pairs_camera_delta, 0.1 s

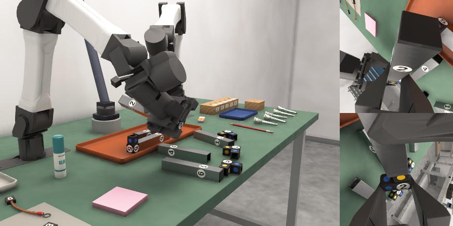R 16 37 795, 60 56 58, 50 -82 27, 46. L -56 -4 841, 9 85 -52, 32 47 83, 24. Camera 1103, 1 -98 -22

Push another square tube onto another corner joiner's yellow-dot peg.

R: position x=+1 y=+0 z=+0 rotation rx=+0.0 ry=+0.1 rz=-0.1 grip=-10 | L: position x=+1 y=+0 z=+0 rotation rx=+0.0 ry=+0.3 rz=-0.3 grip=-10
